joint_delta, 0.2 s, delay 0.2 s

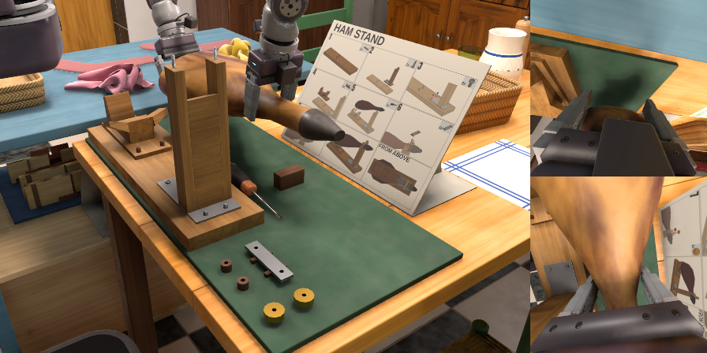R joints -1 50 33 69 26 31 68, 506 -131 918, -2 23 -97, 100 1 -2, 73. L joints 19 68 25 60 42 43 37, 503 228 861, 2 -48 -88, 100 2 1, 94. Torso joints 851. Base. Camera -22 -930 1310, 47 73 -50, 84 -55 -1

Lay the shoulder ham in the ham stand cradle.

R474343487623412526606490 L517403533578545548448499 T502 B500500500
